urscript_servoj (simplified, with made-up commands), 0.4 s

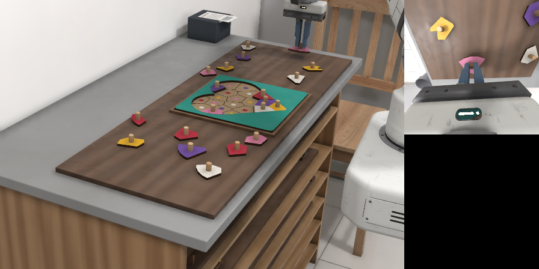R joints 57 62 55 0 62 -147, 450 -603 56, 0 -1 -100, 100 0 0, 9. Torso joints 442. Camera 41 1165 617, 33 -84 -44, -92 -39 4
servoj([0.9952, 1.0825, 0.9669, -0.0031, 1.0877, -2.5622])
rq_move(234)
set_torso([0.442])

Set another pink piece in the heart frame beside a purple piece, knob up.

servoj([0.9321, 0.9514, 1.1771, -0.0052, 1.0097, -2.0775])
rq_move(239)
